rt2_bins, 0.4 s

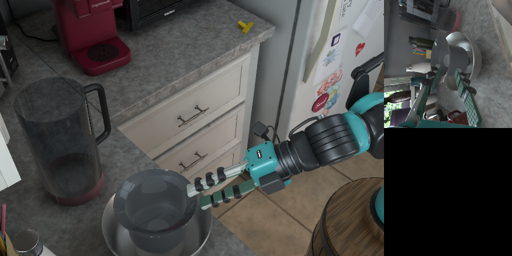R 454 468 1073, 52 69 -50, -30 -40 -87, 38. Camera 83 828 1763, 53 -47 -70, -67 -74 0

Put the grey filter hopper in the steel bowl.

0 99 89 168 113 139 127 101
